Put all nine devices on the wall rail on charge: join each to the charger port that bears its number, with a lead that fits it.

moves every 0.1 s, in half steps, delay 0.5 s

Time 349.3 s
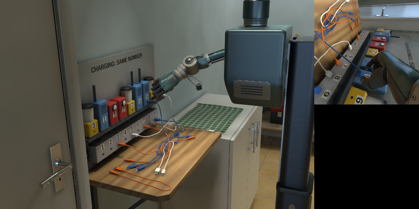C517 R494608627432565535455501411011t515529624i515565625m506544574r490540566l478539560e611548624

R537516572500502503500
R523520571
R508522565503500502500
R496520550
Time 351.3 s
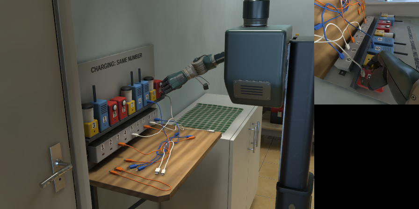C517 R505613658435562544445501417013t515527624i515567625m506543574r490540566l478539560e614547624

Rt500503500i500496500
hold
Rt500503500i500496500
Rt500503500i500496500
Ri500496500
Rt500502500i500496500
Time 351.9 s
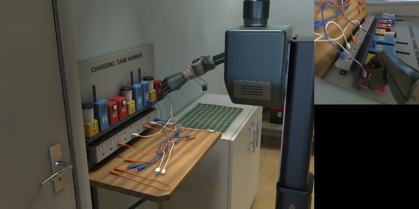C517 R504615659435562544445501417013t515527624i515567625m506543574r490540566l478539560e612548624

Rt500502500i500496500
Rt500503500i501496500
Ri500501500
Rt500504499i501494498l500500499
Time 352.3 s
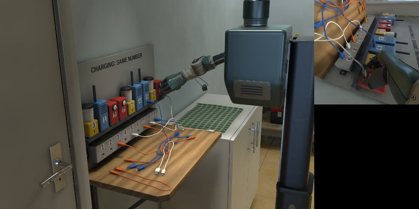C517 R504615659435562544445501417007t515531624i516562625m506543574r490540566l478539560e612548624

Rt501513496i502485494m500500498r500500497l501500498
Rt502521492i504476490m500500497l501500497
Rt503523491i505476489m500500497r500500497
Rm500500497r500500497l501500497
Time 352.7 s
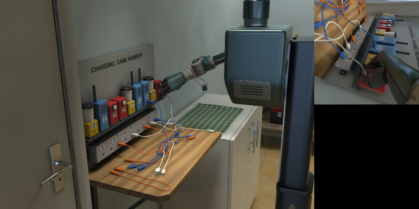C517 R504615659435562544445501417003t515533624i516559626m506543574r490540566l478539560e612548624

Rt503523490m500500497
Rm500500497r500500497l501501498
Rm500500497r500500497l500500498
hold
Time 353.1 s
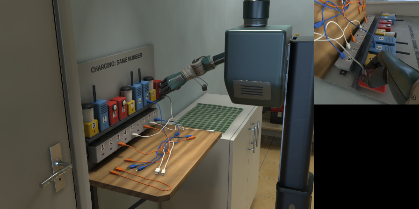C517 R504615659435562544445501417001t515534624i517556625m506543572r490540564l479539558e612548624

Rt503523491m500500497r499501497l500500498
hold
R502496497m500500497
Rm500501498r500501499l500501499
hold
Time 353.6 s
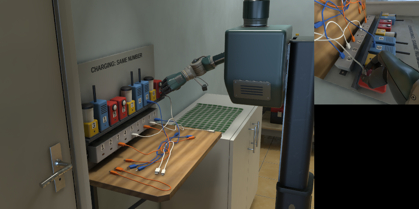C517 R504615659435562544445501417000t515535623i516556625m506544568r491540560l480539554e612548624

hold
R502494504500498500500t505532484i507468482r500501499l500501499
R501492508500496497500t505534483i507466481m500500499
R500494510t505535482i507466480r500501499l500501499
R497494510i507465480
